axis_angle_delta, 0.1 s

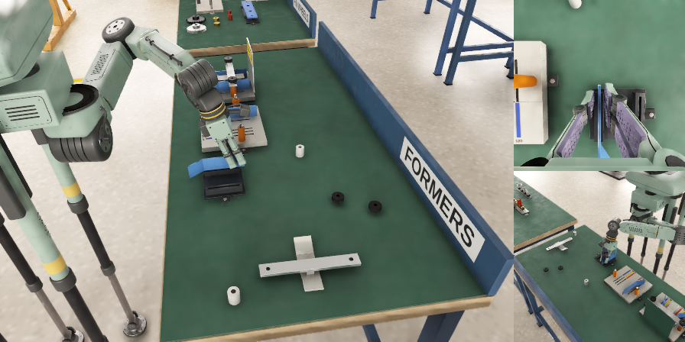R 581 9 52, 28 -2 -96, -8 -100 0, 16. Base. Camera 478 -838 687, 14 77 -63, 98 -21 -4

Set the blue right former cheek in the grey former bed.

position: 0.0 0.0 0.0; gripper: 0.0
base: 0.0 0.0 0.0
